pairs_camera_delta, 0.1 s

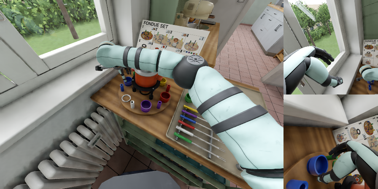R -84 -105 545, 22 66 72, 15 -75 64, 58, tips 12 4 105, 18 74 106, 3 74 106. L -252 -174 58, 35 24 90, 42 82 -38, 45, tips 12 -10 104, 20 -67 105, 6 -68 105. Base. Head -6 36. Camera 424, 3 -65 -76

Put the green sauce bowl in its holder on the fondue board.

R: position x=+2 y=-32 z=-37 rotation rx=+0.0 ry=+0.1 rz=+0.0 grip=+5 thumb thumb_x=+0 thumb_y=-3 thumb_z=+0 index index_x=+0 index_y=+3 index_z=+0 middle middle_x=+0 middle_y=+3 middle_z=+0 | L: position x=+0 y=+0 z=+0 rotation rx=+0.0 ry=-0.1 rz=+0.0 grip=+1 thumb thumb_x=+0 thumb_y=+0 thumb_z=+0 index index_x=+0 index_y=+0 index_z=+0
